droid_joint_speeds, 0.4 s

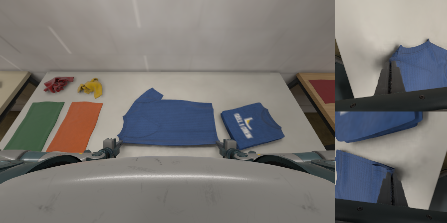R joints 20 66 -98 134 -20 -70 11, 288 -325 863, 51 -1 -86, -86 1 -51, 4. L joints 20 64 -97 135 -18 -72 9, 292 303 865, 51 0 -86, 86 -1 51, 3. Torso joints 921. Base. Head 0 62. Camera 117 0 1627, 47 0 -88, 0 -100 0

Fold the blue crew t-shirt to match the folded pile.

[-0.14, -0.03, -0.03, -0.07, -0.29, -0.03, 0.13, 0.98, -0.14, -0.03, -0.03, -0.08, -0.29, -0.01, 0.12, 0.98, 0.000, 0.000, 0.000, 0.000, 0.00, 0.00]
